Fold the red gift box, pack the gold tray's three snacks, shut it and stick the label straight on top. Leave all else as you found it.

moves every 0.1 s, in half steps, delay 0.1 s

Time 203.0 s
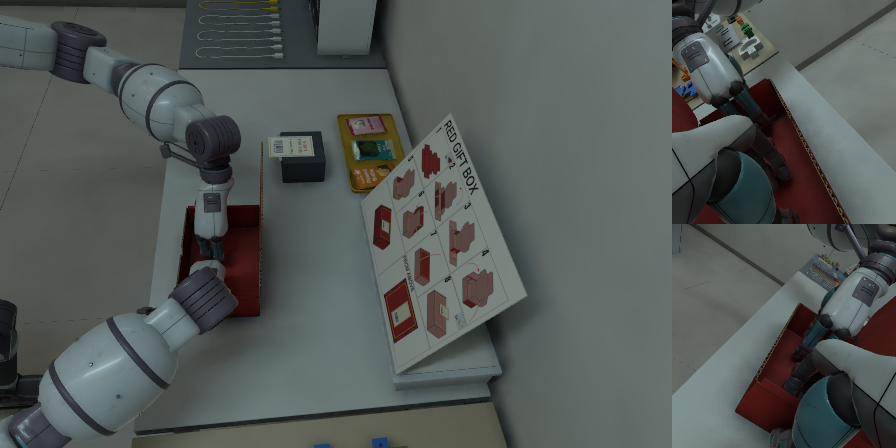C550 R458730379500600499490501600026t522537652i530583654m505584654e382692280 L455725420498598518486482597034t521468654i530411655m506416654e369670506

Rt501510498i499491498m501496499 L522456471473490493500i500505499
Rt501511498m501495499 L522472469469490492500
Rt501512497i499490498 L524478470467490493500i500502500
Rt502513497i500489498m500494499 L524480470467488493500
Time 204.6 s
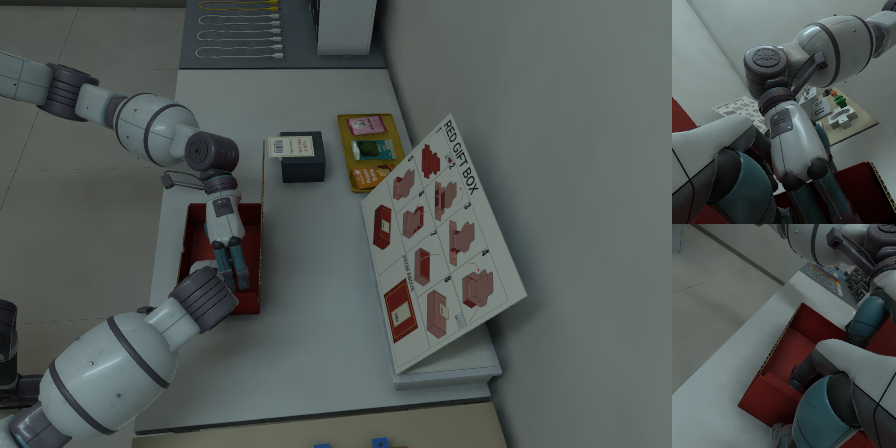C550 R458731379500600499490501600013t522545651i530578654m505578654e382692280 L470714387517589457467546583031t521467654i530416655m506416654e362691493

hold
R497498500t503521493i499481494m501491497 L501502499
Rt503522492i500480493m501490496
L500502500
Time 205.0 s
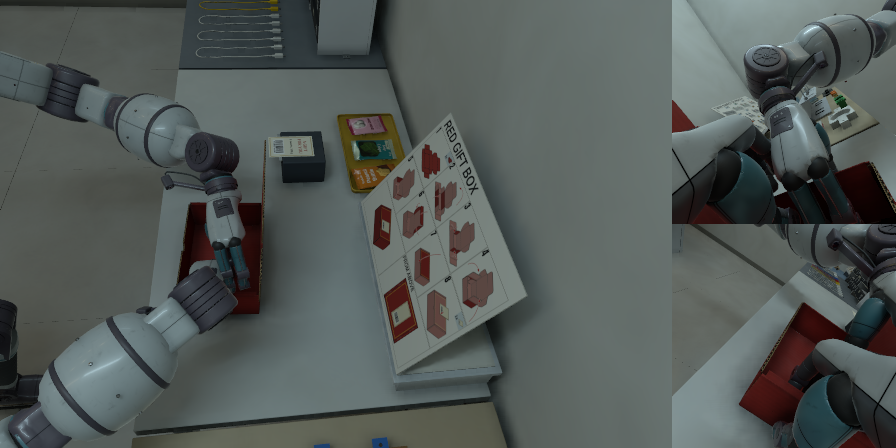C550 R458730379500600499490501600010t522547651i529576654m506577654e382692280 L470714387517589457467546583031t521467654i530416655m506416654e362691493

Rt503521492i500479492m500490496
hold
hold
hold
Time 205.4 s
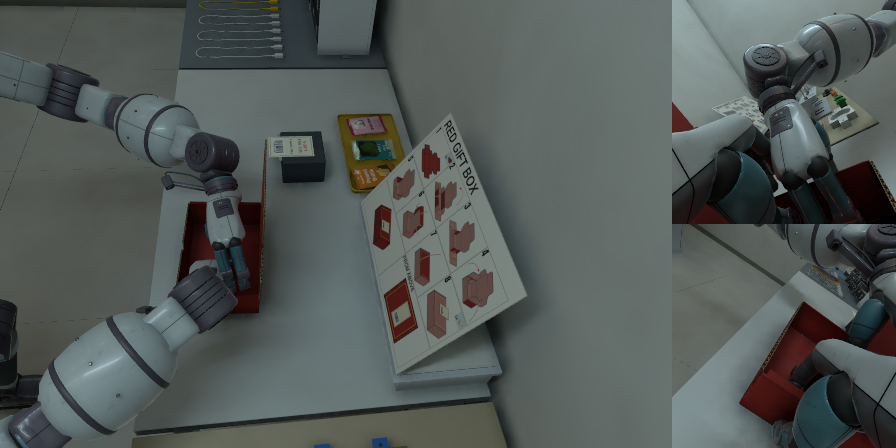C550 R458730379500600499490501600008t522547651i530575654m505576654e382692280 L470714387517589457467546583031t521467654i530416655m506416654e362691493

hold
Rt502515495i499485494m501493497 L501506501499502499500
Rt502511497i499487496m501494498 L503512500496504499500
Rt501508498i499489496m501495498 L501516499
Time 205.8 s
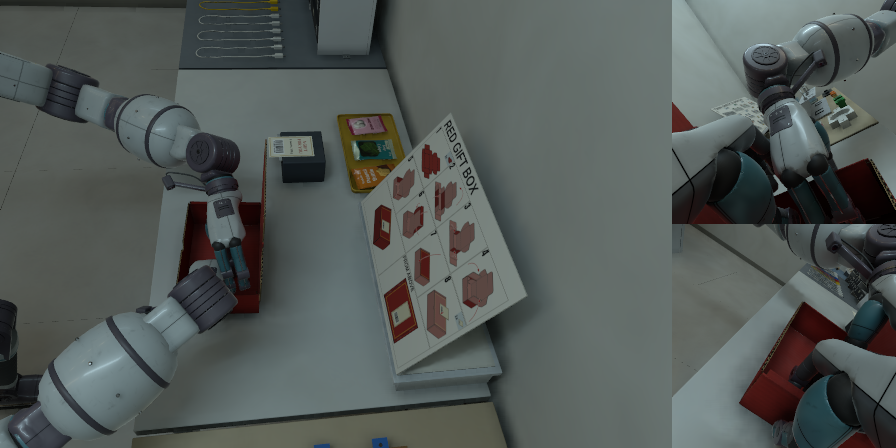C550 R458730379500600499490501600009t522547651i530575654m506576654e382692280 L470715387517588456468547583031t521467654i530416655m506416654e362691492

Rt501506499i499491497m500496498 L501518499500500500500
Rt501506499m500497498 L500516500
R500502500t501506499i500493498 L500520500m500500501e497500500
Rm500497499 L500526500
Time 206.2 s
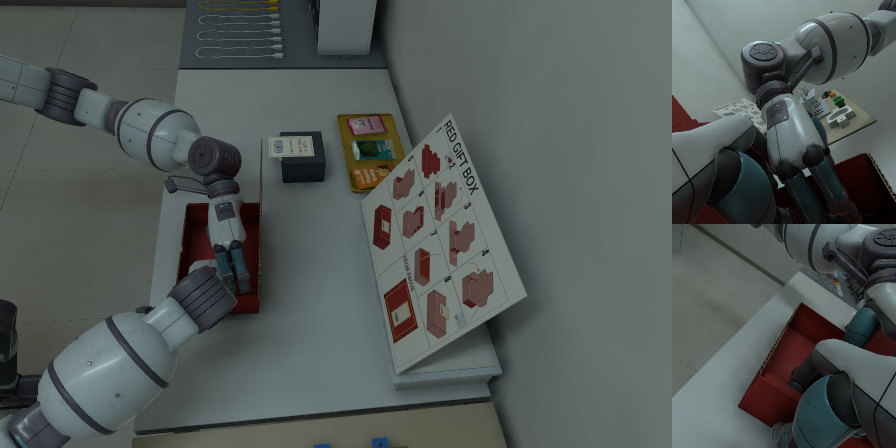C550 R458730379500600499490501600010t522544652i529574654m506575653e382692280 L470717387517588455469548582031t521467654i530416655m506415653e361693491

R501504499 L501532501
Rm500498500 Lm499503502
R501506501 L501530499
R503504503501500501500m500499500 Lm499505502
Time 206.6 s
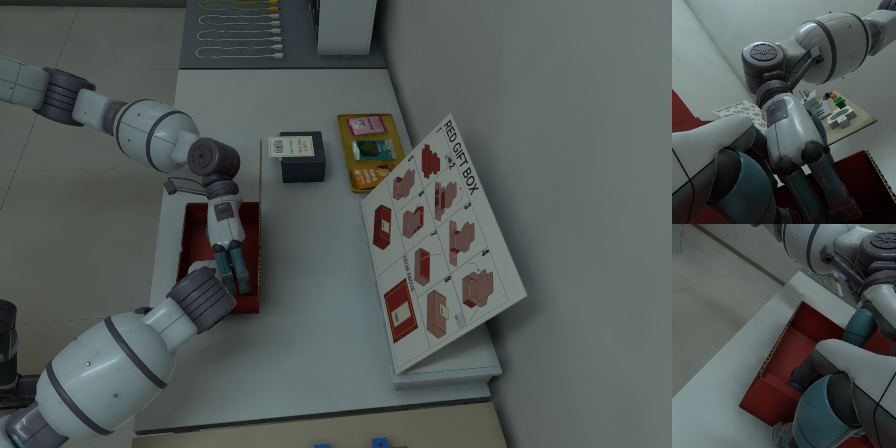C550 R458731379500600499490501600007t521545652i530571653m506573653e382692280 L470717387518587454470550581032t521467654i530416655m506414654e360693491

R503504503t502507498
Lm500505502
hold
Rt502504499i500498500
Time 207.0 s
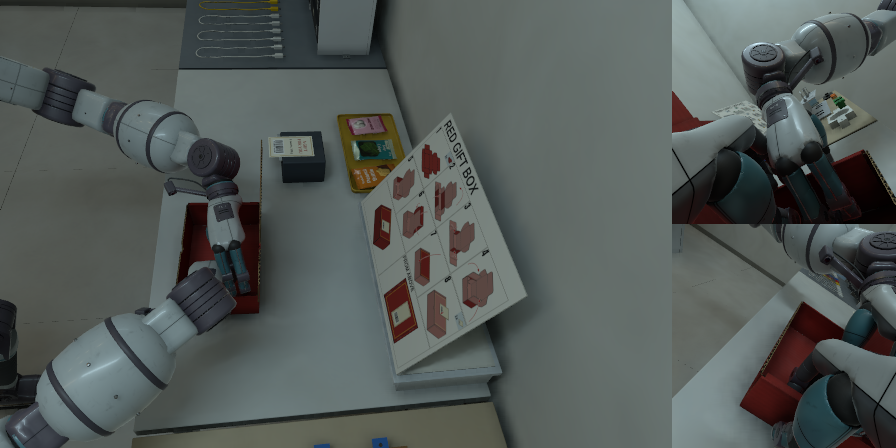C550 R458731379500600500490500600006t521545652i530571653m506572653e382692280 L470718387519587454470550581031t521467654i530416655m506415654e360693491

Rt502503500i500499500 L503530497m500505502
Rt502502500m500501501
Rt501502500 L501532499i499501499
Rm500500501 L501534499m500505501
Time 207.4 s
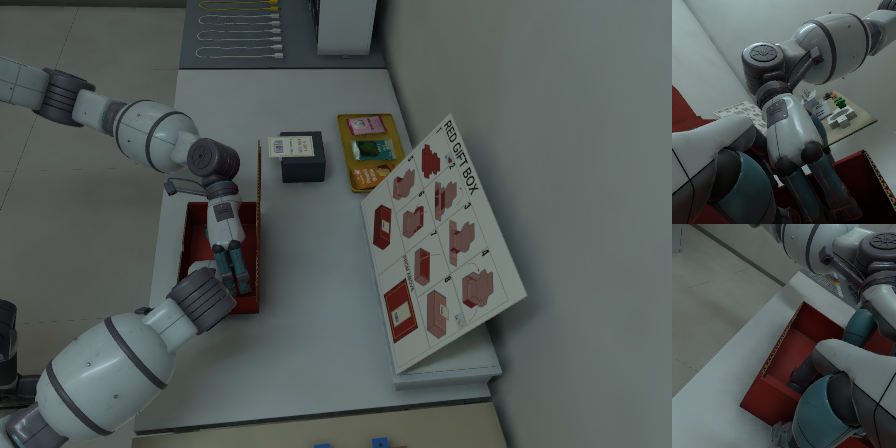C550 R457731379500600500490500600008t522544653i530571654m506573653e382692280 L470717387519587454470550581031t521467654i530416655m506415655e360693491

Rt501503499
Rt501504499 L503534497m500506500
Li501499501
Rt501503499
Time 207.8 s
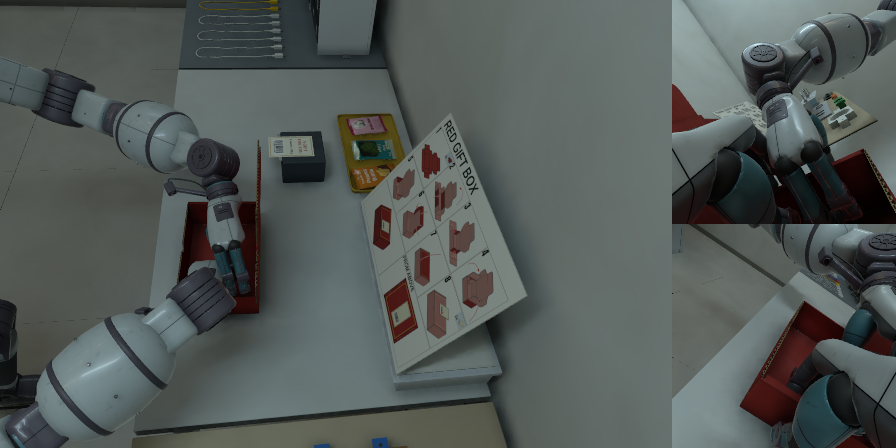C550 R457731379500600500490500600008t521544653i530571653m506573654e382692280 L470718387519586453470550581031t521467654i529417654m506415655e360694491

Lm499506500
hold
Ri500500501
hold
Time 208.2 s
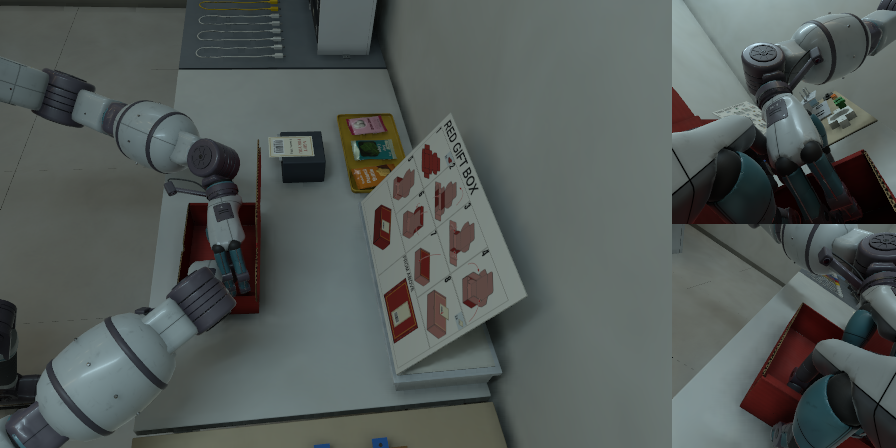C550 R457731379500600500490500600008t521544653i530571654m506573654e382692280 L470718387519586454470550581031t521467654i530416655m505416654e360694491

hold
Rt500503500
Lt500501500i500499500m500503501
Rt500499500i500502500m500503500 Lt500505500i500495500m500499501
R504500501t500493500i500508500m500508500 Lt500508499i500491499m501494501
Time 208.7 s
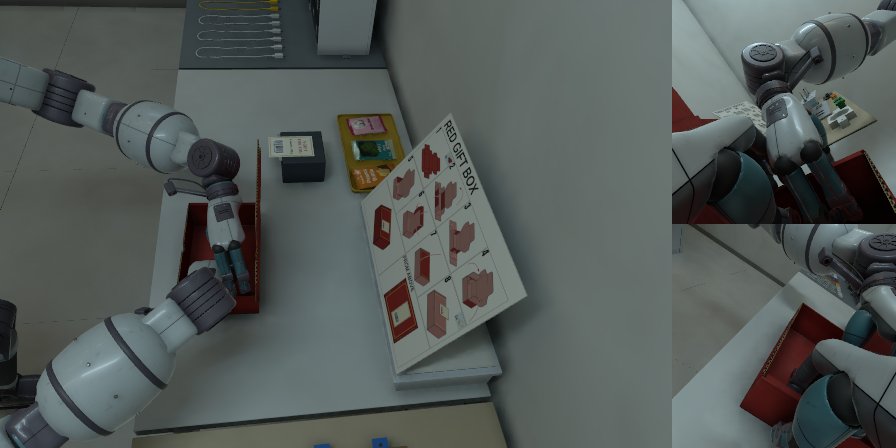C550 R457731379500600500490500600008t521544653i530572655m506573654e382692280 L470718387519587454470550581032t521468654i530416655m505416654e360693491

R504498501t500489500i500512500m500511500 Lt501510499i500487499m500490501
R504498499t500489500 Lt501511500i499485499m500487502
R504498499t500494500i500506500 Lt500512500i499483499m499486501
R503494500 L503514503t500509500i500486499m499489500
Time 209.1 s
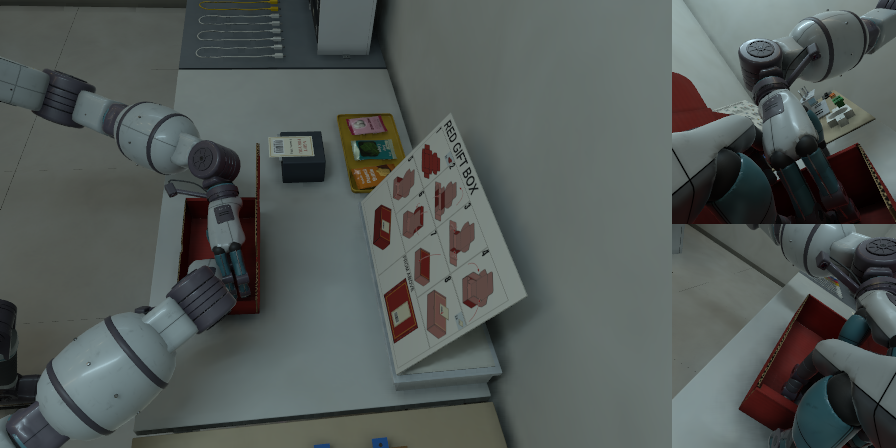C550 R457730379500600500490500600028t521534653i530582654m506583654e382692280 L470720387518587454470550581056t521478653i530402654m506402655e360694490

R503474500 L498484520510502504500
R503448500 L488450541517504505500
R500420500 L483440564521506507500i500501501m500502500
R497406497 L475458581524506509500i501503501m500505500
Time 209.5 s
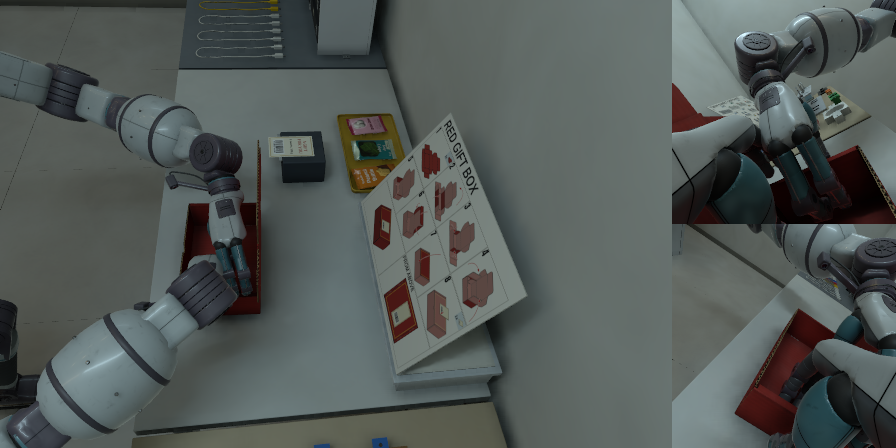C550 R458724379500600500490500600032t521532653i530584654m506584654e384690279 L469715391516590459470543585076t521487653i529388653m505391655e361689495

R490404482501500501500 L472468587524508509500i501506502e502442561
R478416462503500503500 L475466587523510508500i501506501e501442557
R462444438506502503500 L473468585521510507500i500505501
R449468420509502503500 L468472585521510507500i500504500m500501500
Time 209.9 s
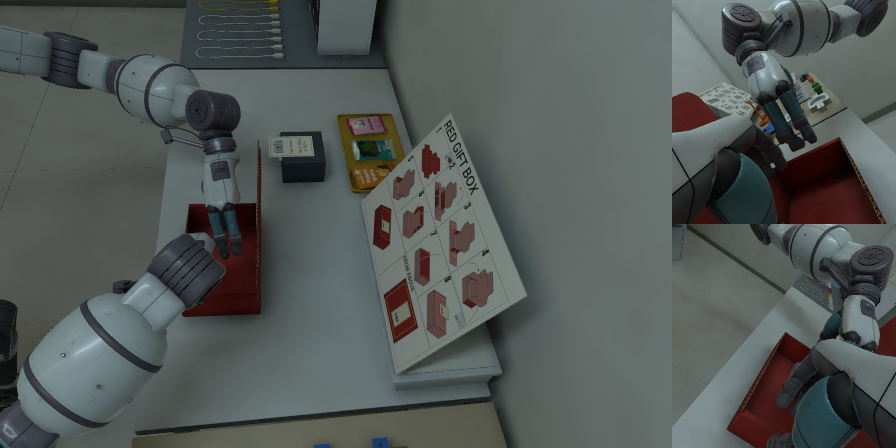C550 R455704375501600501490500600032t521532653i530584654m506584654e386684274 L463707410508597476472526592072t521487653i530393655m506396655e362677508

R440484412509500503500 L462480586519510507500
R442486410509500503500 L460484587514510505500
R442490410509500503500 L459490588511512505500
R440490412507500504500 L458494590510512504500e461466546
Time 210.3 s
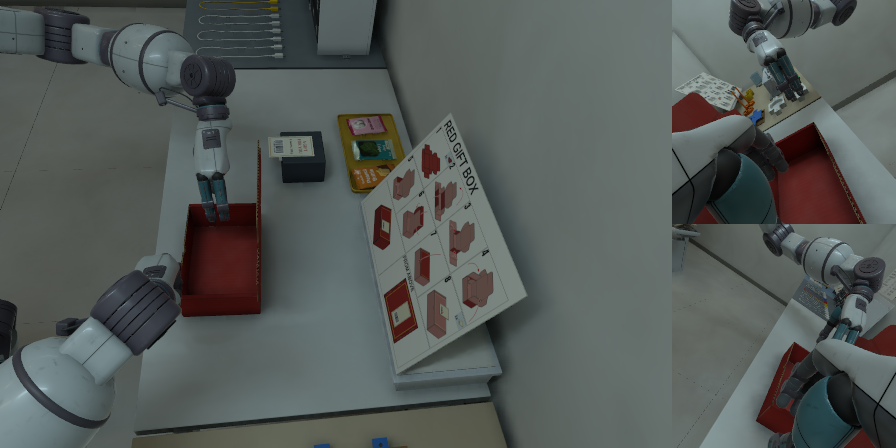C550 R442698355500600508491492599032t521532653i530584654m506584654e368681251 L454701432503599489479511597070t521487653i530397655m506397655e354667521

R442490410507500504500 L455496587510512504500e458466546
R442488410509500503500 L455494587509512503500e455470543
R442490410509500503500 L453498586509512503500e455474540
R443488412509500503500 L458496581509510503500
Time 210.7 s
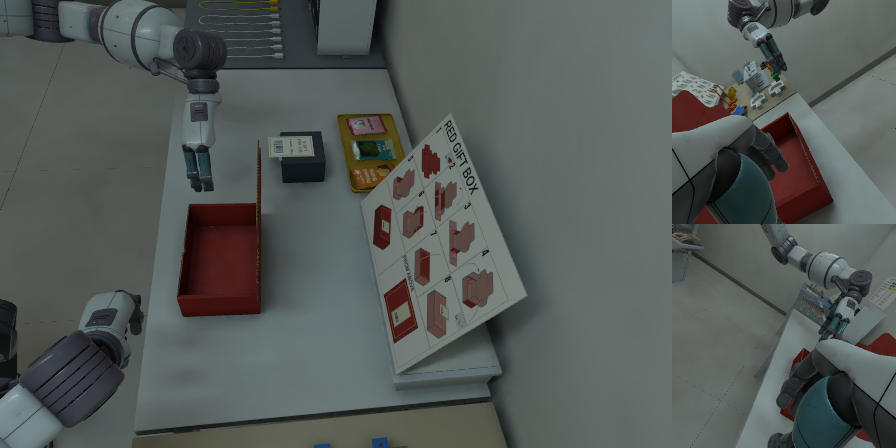C550 R431695338500599513491487599032t521532653i530584654m506584654e354675238 L445700449502600495486505599070t521487653i530397655m506397655e347662529

R446492417506500503500 L474498550506506503500
R449492423506500503500e423426439 L492500517
R455494429506498503500e430420446
R461492437506498503500e437456467
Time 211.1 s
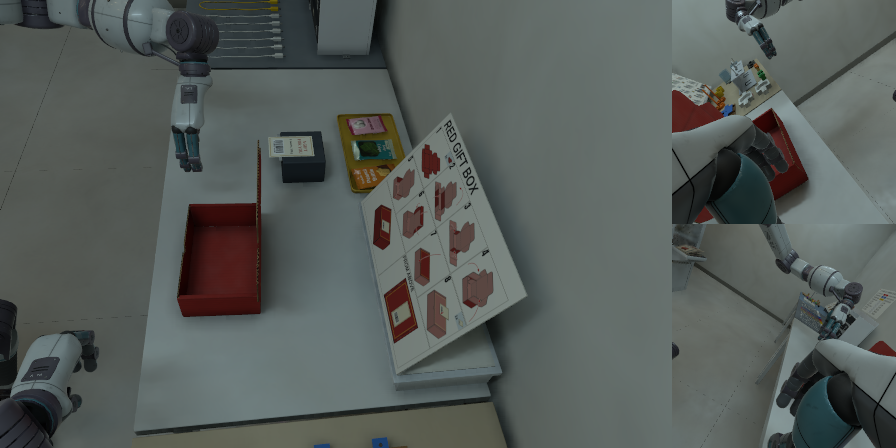C550 R418692318499598519491481598032t521532653i530584654m506584654e332657220 L439700461501600499491501600070t521487653i530397655m506397655e340658534

R464492443e438512493
R458494437506500503500e428564517
R451490424506500503500e417574525
R455494434504500504500
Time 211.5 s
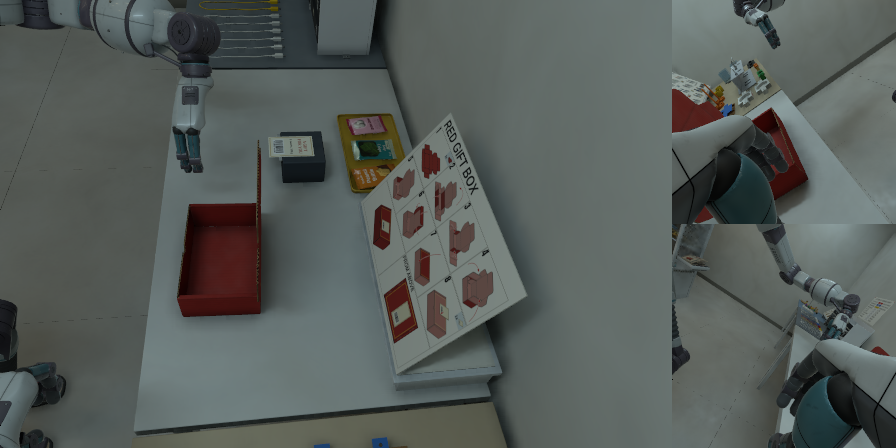C550 R411690307499597524491476597032t521532653i530584654m506584654e320662220 L439700461500600500491501600070t521487653i530397655m506397655e341658534

R477496466
hold
hold
hold
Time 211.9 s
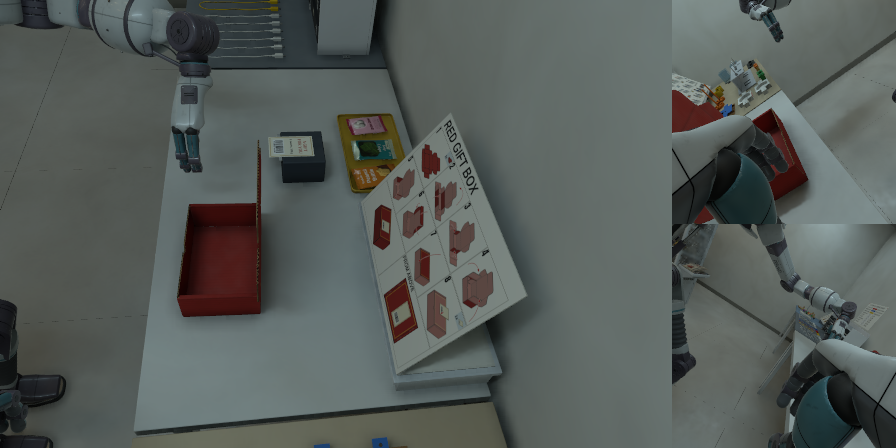C550 R405689298498597526492474596032t521532653i530584654m506584654e311668222 L439700460500600500491500600070t521487653i530397655m506397655e341658533

R500500500500500500500
R499500499
L500498500
L500498500
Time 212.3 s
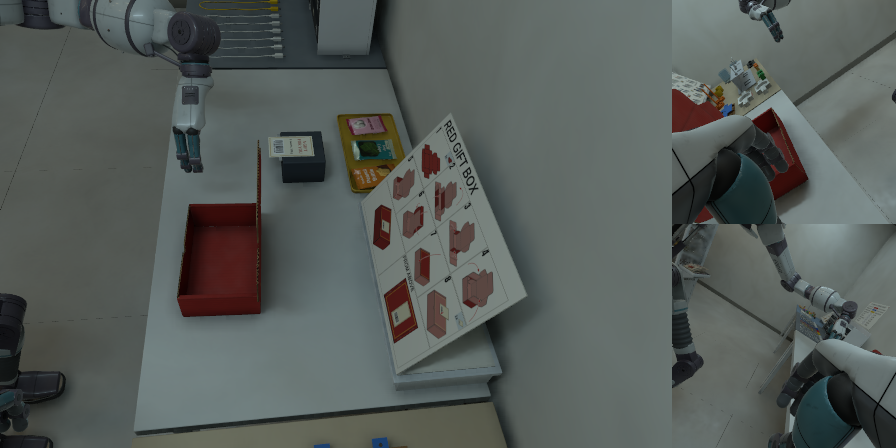C550 R405689298498597526492474596032t521532653i530584654m506584654e311668222 L439700460500600500491500600070t521487653i530397655m506397655e341658533

hold
hold
hold
B502501500
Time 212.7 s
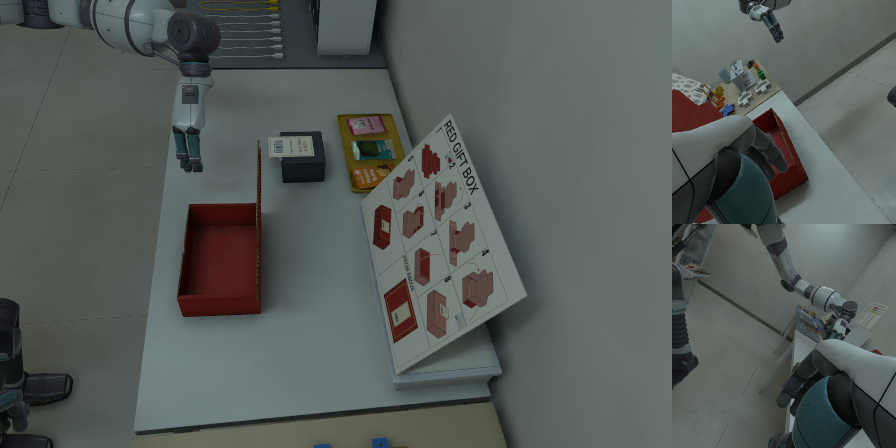C550 R405689298497597526492474596032t521532653i530584654m506584654e311668222 L439699461500600500491500600070t521487653i530397655m506397655e341658533

B510506500
B520512500
B530518500
B539524501
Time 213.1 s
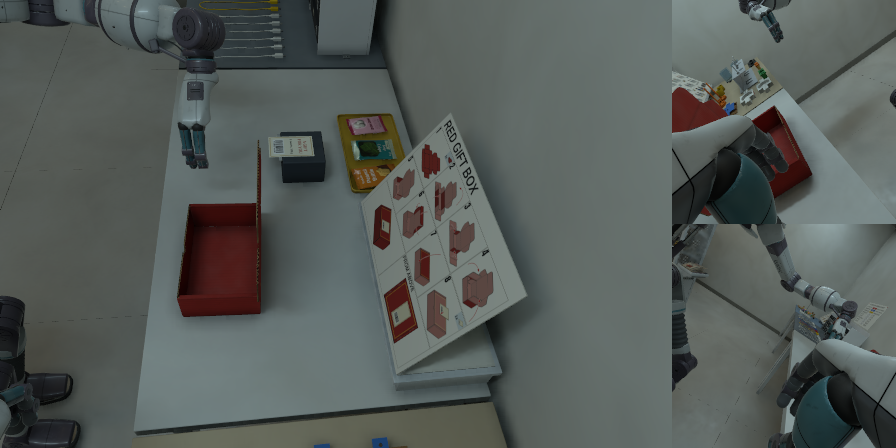C550 R411689303498597526492474596032t521532653i530584654m506584654e318668228 L445699465501600500491500600070t521487653i530397655m506397655e348658539

L506506506 B547528501
B551531500
B554532500
B555533500
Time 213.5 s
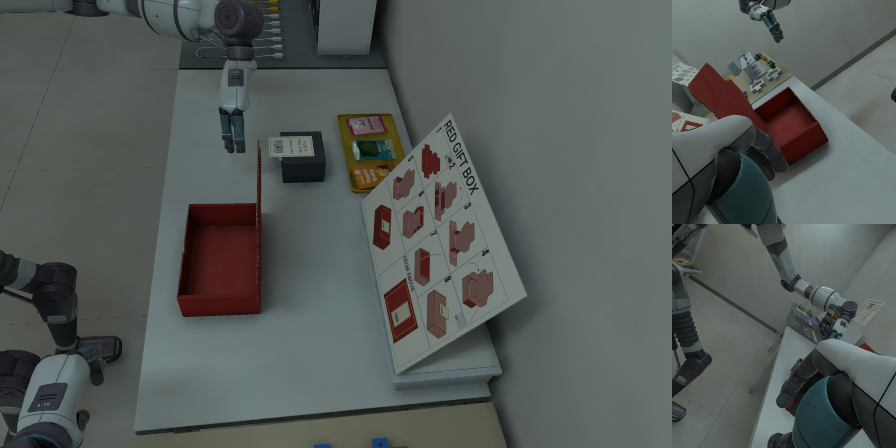C550 R429689318498597526491474596032t521532653i530584654m506584654e333668239 L463699480500600500491500600070t521487653i530397655m506397655e362658551

B554532501
B550530500
B545527500
B538523500
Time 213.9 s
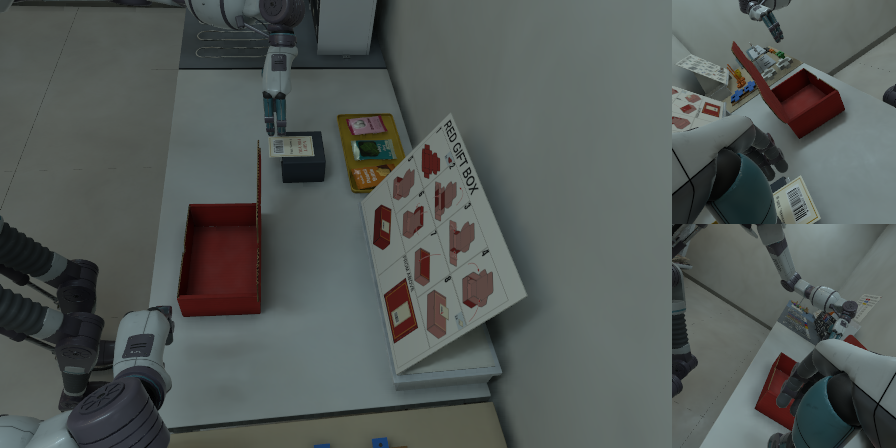C550 R453690337497597525491474596032t521532653i530584654m506584654e359668260 L487700499500600499491501600070t521487653i530397655m506397655e388658571

B529517501
B520511500
B509506500
hold
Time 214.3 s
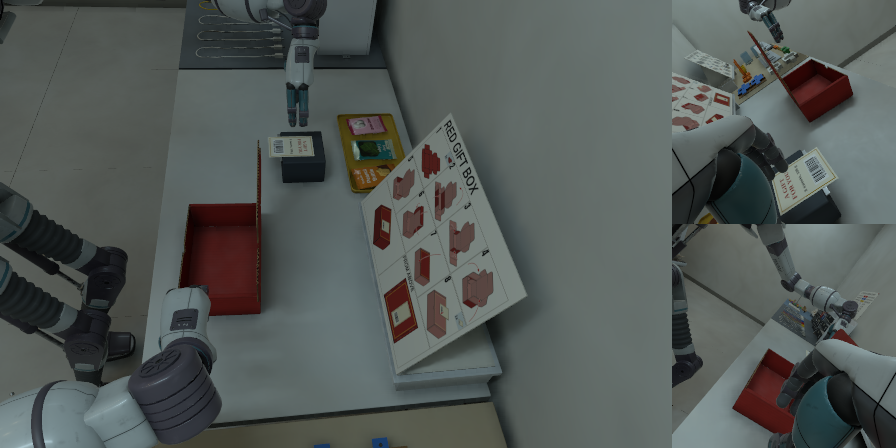C550 R462690343497597525491474596032t521532653i530584654m506584654e368667267 L496700506500600499491501600070t521487653i530397655m506397655e396658578

hold
hold
hold
hold
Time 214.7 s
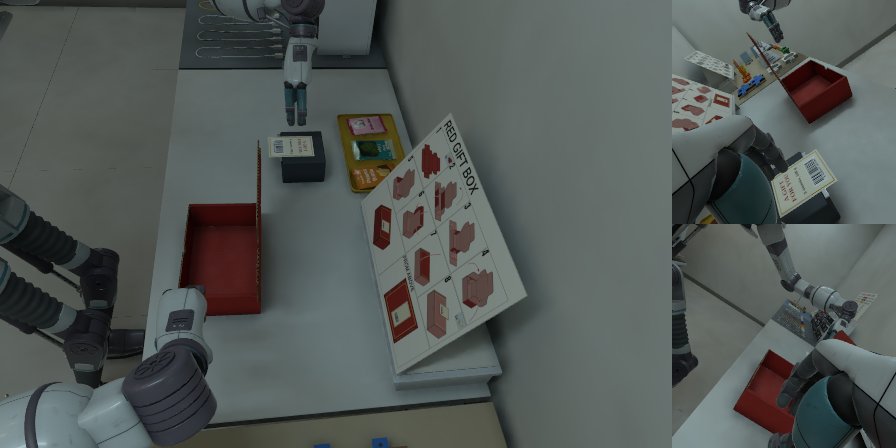C550 R460689343498597526491474596032t521532653i530584654m506584654e367668267 L494699505500600500491500600070t521487653i530397655m506397655e396658578

hold
hold
hold
L539504485500496500500
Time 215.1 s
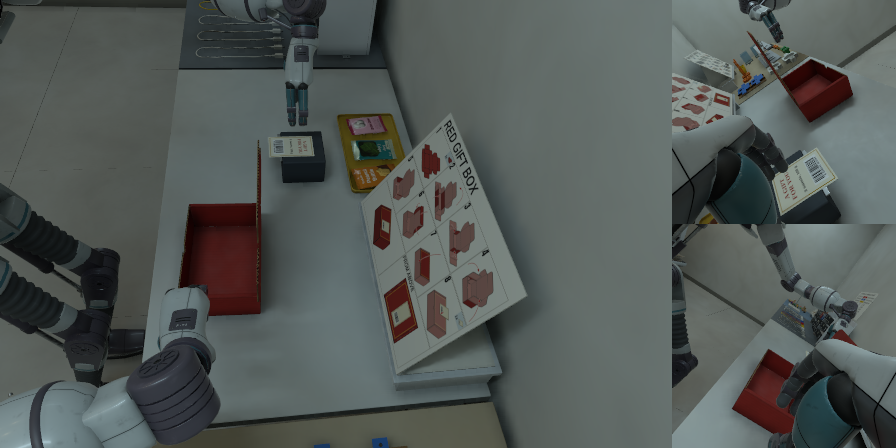C550 R461689343497597526491474596032t521532653i530584654m506584654e368668267 L494699506500600500491500600070t521487653i530397655m506397655e396658578

L580512469500492500500
L598516462501490501500
L597516463501490499500
L594512463501490499500
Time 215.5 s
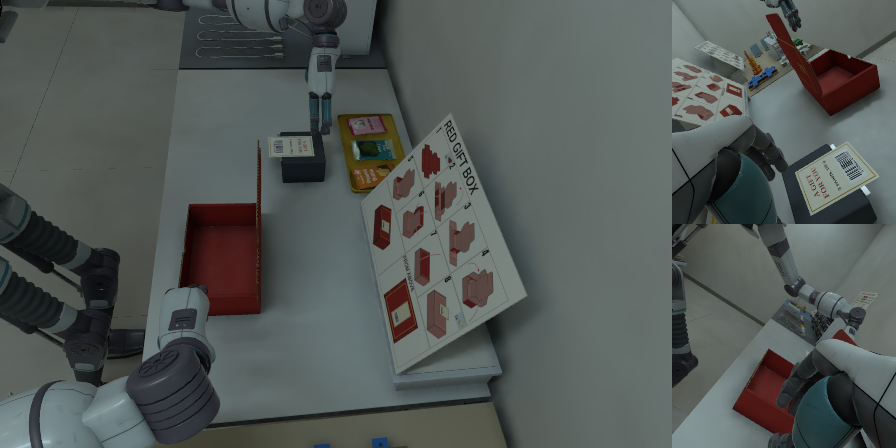C550 R461690343497597526491474596032t521532653i530584654m506584654e368668267 L511702500499600500485500599070t521487653i530397655m506397655e407661570

L593510464501490499500e573500442
L594514466501490496500e570496442
L594522466501490496500e565498438
L589538472501492499500
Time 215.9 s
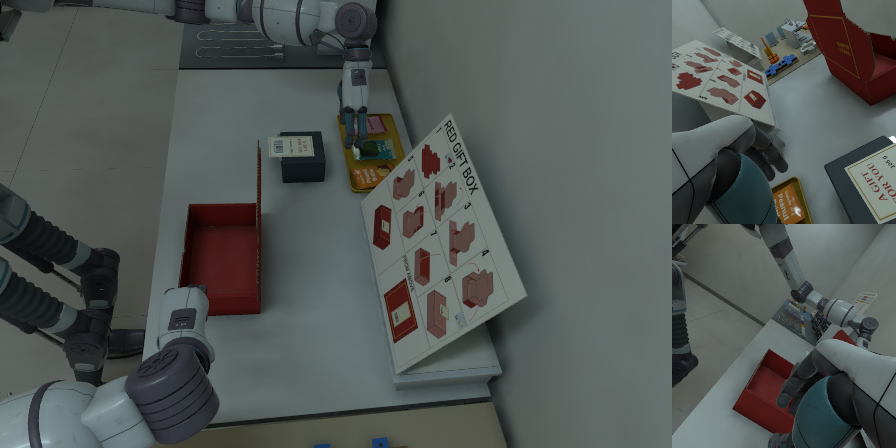C550 R461689343497597525491474596032t521532653i530584654m506584654e368667267 L531705492499600499478500598070t521487653i530397655m506397655e424662557

L582552479501494499500
L572568489
L559572493
L535546498
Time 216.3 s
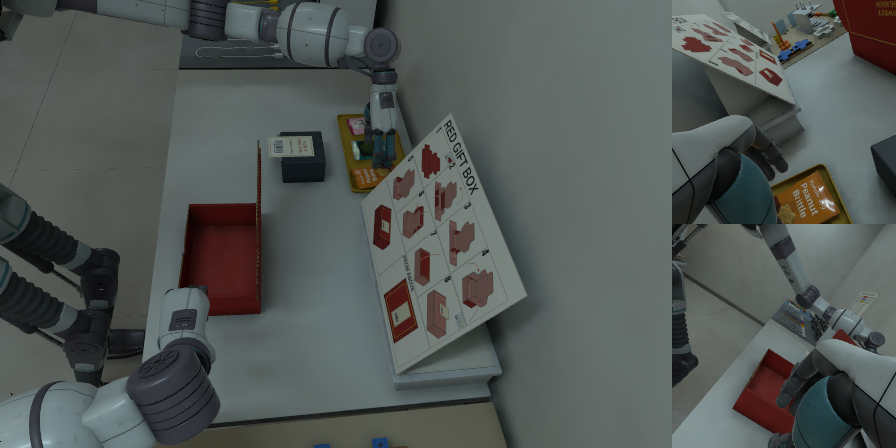C550 R461689343497597526491474596032t521532653i530584654m506584654e368667267 L548718488498600499475500597070t521487653i530397655m506397655e437663542

L513516501
hold
hold
hold
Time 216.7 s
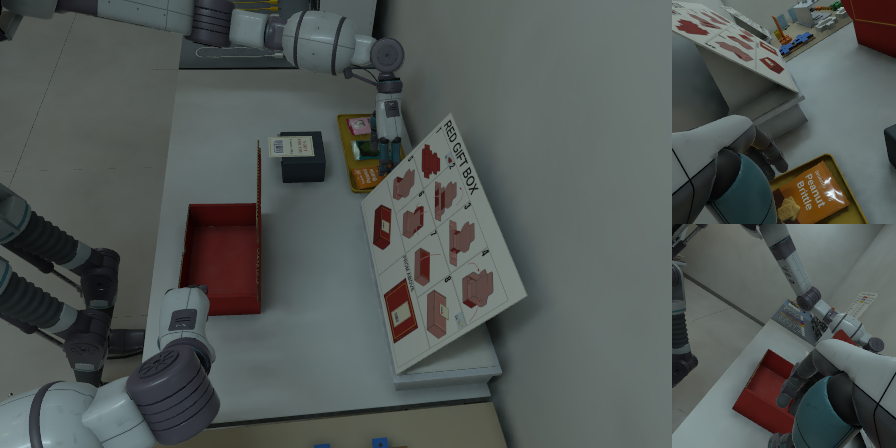C550 R461689343497597526491474596032t521532653i530584654m506584654e368668267 L550721488500600500475500597070t521487653i530397655m506397655e440664537

hold
L503502500
L503502500
hold
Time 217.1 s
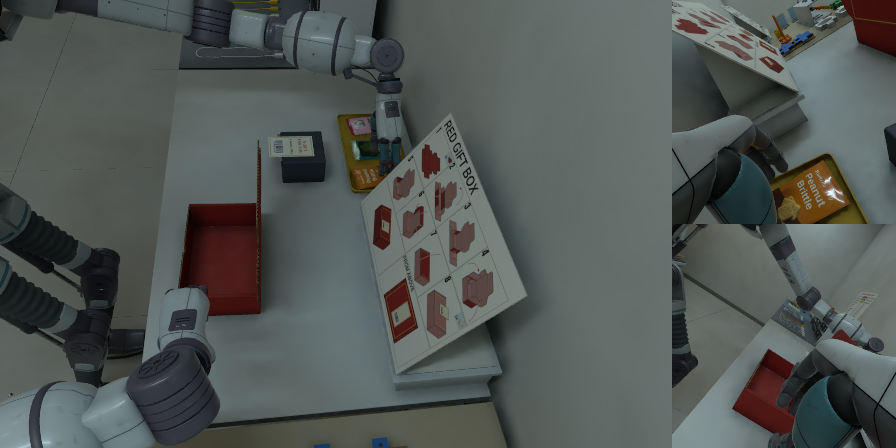C550 R461689343497597526491474596032t521532653i530584654m506584654e368668267 L551722488500600500474500597070t521487653i530397655m506397655e440664536

hold
L501520499501498499500
L501538499501496499500
L500544497
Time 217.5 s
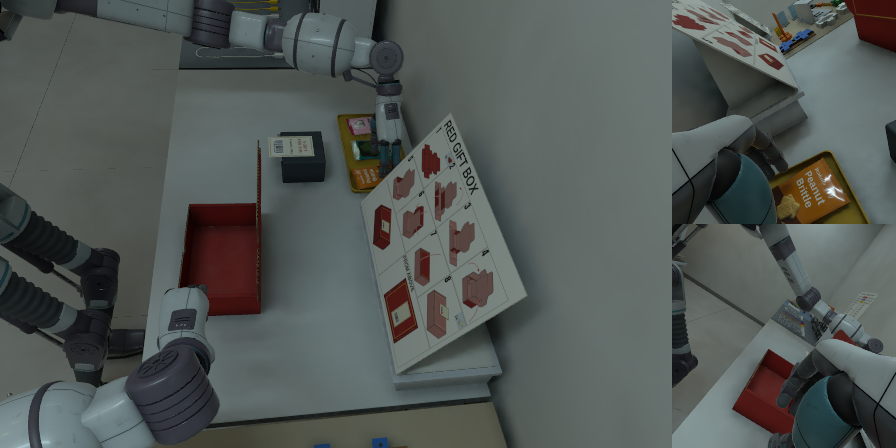C550 R461689343497597526491474596032t521532653i530584654m506584654e368668267 L551726488500600501473499596070t521487653i530397655m506397655e439666535

L500536500
L500526500
L500516500
hold
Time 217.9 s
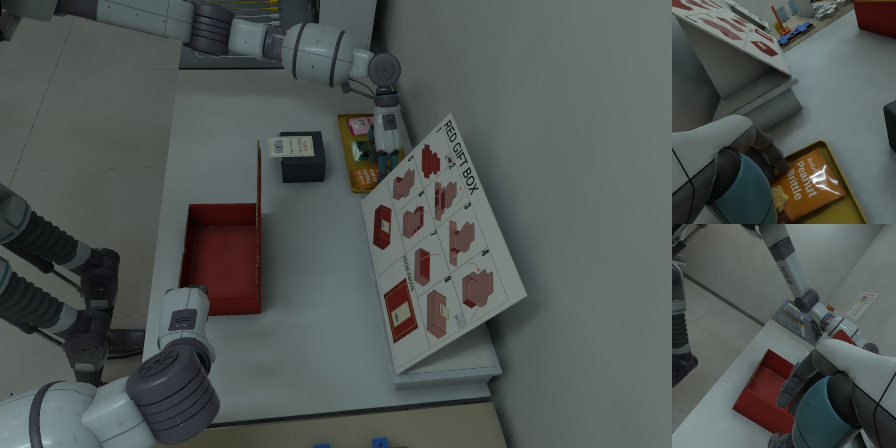C550 R461689343497597526491474596032t521532653i530584654m506584654e368668267 L551731488500600500473500596070t521487653i530397655m506397655e439668534

hold
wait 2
Lt500498500i500501500m500501500
Lt500495500i500505500m500505500
hold
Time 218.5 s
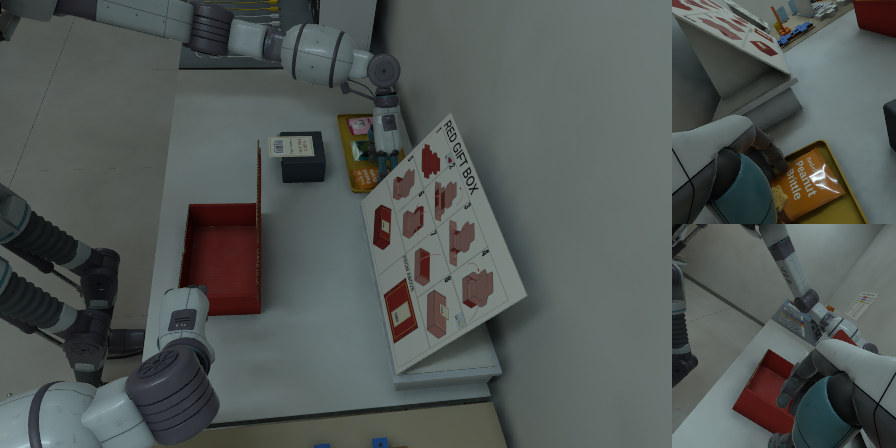C550 R461689343497597526491474596032t521532653i530584654m506584654e368668267 L551732488501600500473500596069t522486653i530398655m506397654e439668534

Lt500495500i500505500m500505500
Lt500496500i500505500m500505500
Lt500496500i500505500m500505500
Lt500497500i500505500m500505500
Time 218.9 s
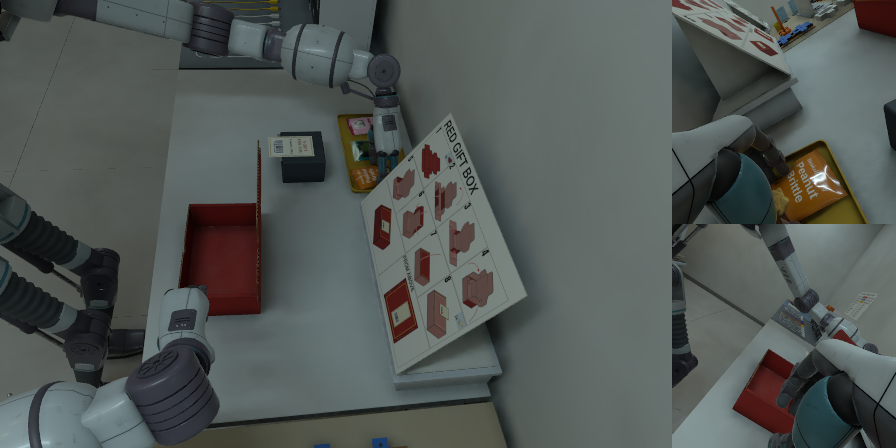C550 R461689343497597526491474596032t521532653i530584654m506584654e368668267 L551732488501600500473500596057t522480653i530403655m506403654e439668534

Lt500497500i500505500m500505500
Lt500497500i500505500m500505500
Lt500497500i500505500m500505500
Lt500496500i500505500m500505500
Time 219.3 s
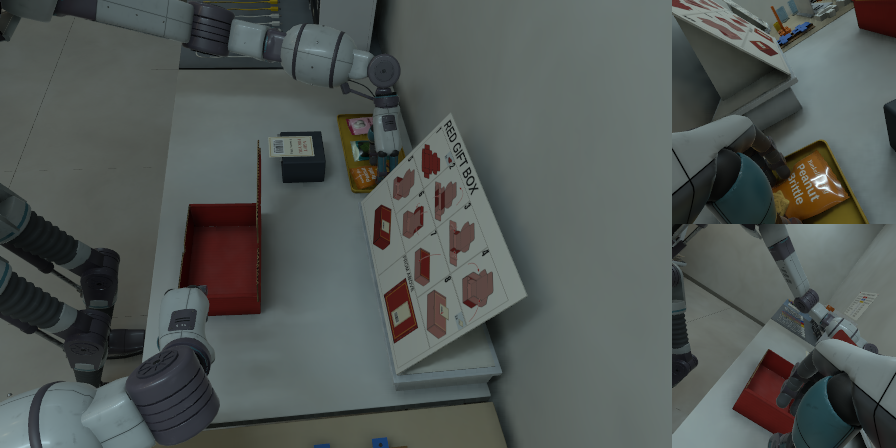C550 R461689343497597526491474596032t521532653i530584654m506584654e368668267 L551732488500600500473500596048t522477653i530409655m506409654e439668534

Li500506500m500505500
Lt500496500i500506500m500505500
Lt499496500i500506500m500505500
Li500506499m500505500
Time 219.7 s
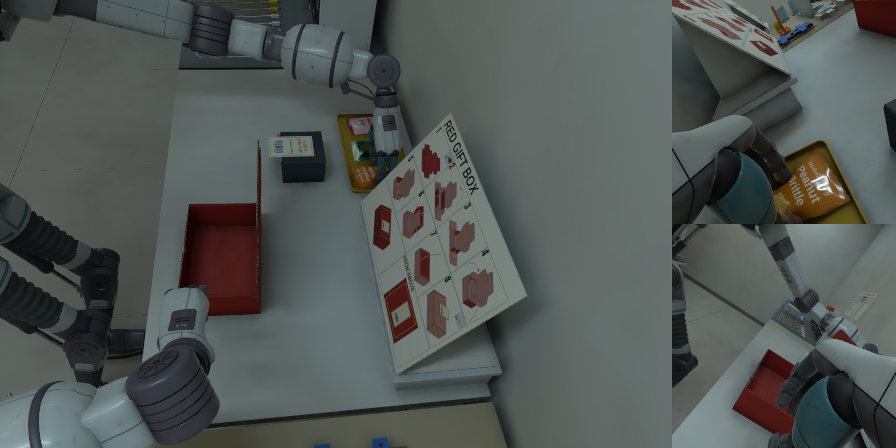C550 R461689343497597526491474596032t521532653i530584654m506584654e368668267 L551732488500600500473500596039t522474653i530415655m506414654e439668534

Lt500496500i500507499m500505500
Lt500495500i500506500m500505500
Lt500495500m500505500
Lt500494500i500506500m500505500
